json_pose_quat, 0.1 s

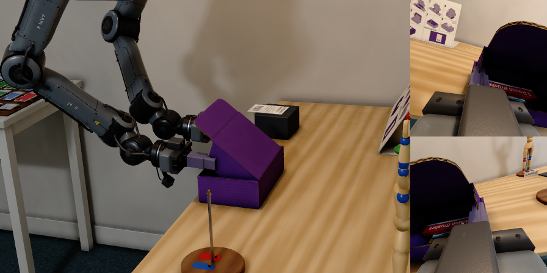R 272 -135 107, 100 -3 -6, -4 -100 -5, 2. L 272 78 107, 100 4 -6, 5 -100 6, 2. Base. Camera 809 -1534 730, -34 87 -35, 94 35 -5
{"right": {"position": [0.272, -0.135, 0.107], "rotation": [0.006, -0.728, 0.031, -0.685], "gripper": 0.002}, "left": {"position": [0.272, 0.078, 0.107], "rotation": [0.004, 0.727, 0.036, 0.686], "gripper": 0.002}, "base": [0.000, 0.000, 0.000]}

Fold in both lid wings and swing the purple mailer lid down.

{"right": {"position": [0.270, -0.136, 0.095], "rotation": [0.007, -0.697, 0.031, -0.717], "gripper": 0.000}, "left": {"position": [0.269, 0.077, 0.096], "rotation": [0.003, 0.696, 0.039, 0.717], "gripper": 0.000}}
